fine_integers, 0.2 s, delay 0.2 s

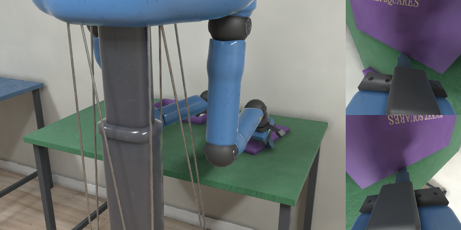R 475 -255 18, 54 -14 -83, 81 -17 56, 0. L 520 -50 17, 54 -12 -83, -81 18 -56, 0. Base. Camera -955 -587 667, 83 44 -34, 46 -88 -2
47494,-25474,1767,20489,16441,4846,0,52033,-5010,1697,-16935,21053,-6405,0,0,0,0

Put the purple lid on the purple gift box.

42192,-16991,1866,21980,14044,4285,0,50738,1387,1775,-14759,23052,-7100,0,-4,12,-2
